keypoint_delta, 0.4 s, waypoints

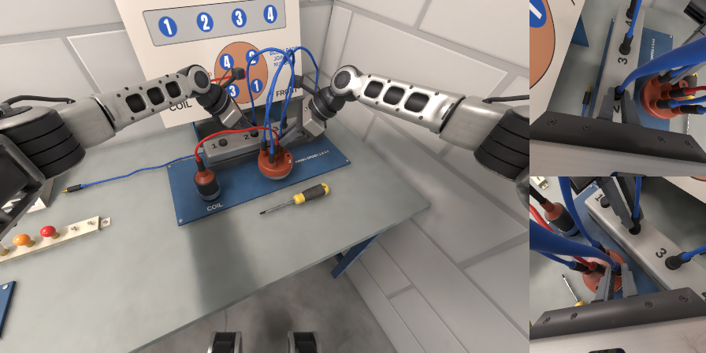R 52 384 452, -62 78 7, 11 1 99, 14. L -39 388 507, 57 78 25, 40 0 -92, 13. Base. Head 0 50. Camera 1294, 0 77 64, 100 0 0

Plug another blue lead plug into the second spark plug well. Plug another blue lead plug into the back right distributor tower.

R500501500498500485502500515 L500502500504500490496500509 B500500500 E500499
